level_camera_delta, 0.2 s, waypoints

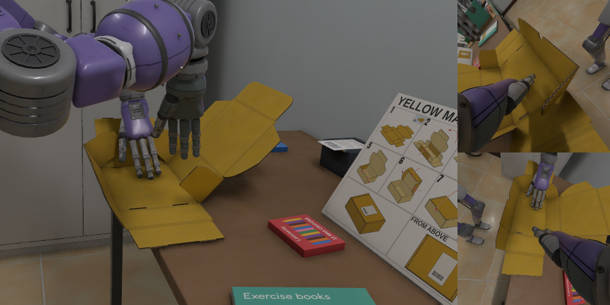R -74 259 771, -1 88 -47, 3 47 88, 30, tips 55 104 74, 26 143 96, 5 154 102, -18 145 97. L -200 386 1120, -2 93 37, -43 -34 84, 29, tips 56 -104 74, 27 -142 99, 5 -153 102, -18 -142 101. Base. Camera 1172, 3 31 95, 100 -8 0

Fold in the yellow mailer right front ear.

R488505446504499500499t501499500i500499501m500500500r500500500 L495509506507500506485t500500500i501498497m504521519r500497496 B500500500
